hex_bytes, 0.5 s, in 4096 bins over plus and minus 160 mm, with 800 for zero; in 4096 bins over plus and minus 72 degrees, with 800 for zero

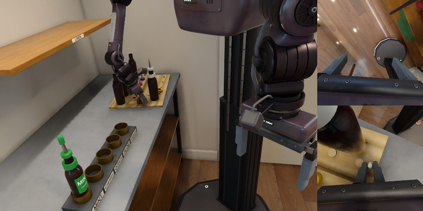R -140 600 1138, 39 91 12, 28 0 -96, 15. L 170 340 340, 0 100 0, -61 0 79, 110. Base. Camera 637, -6 49 87, 99 11 0

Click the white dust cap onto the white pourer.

A1E7EA3927F58017FBFFF800800800800800800000800800800
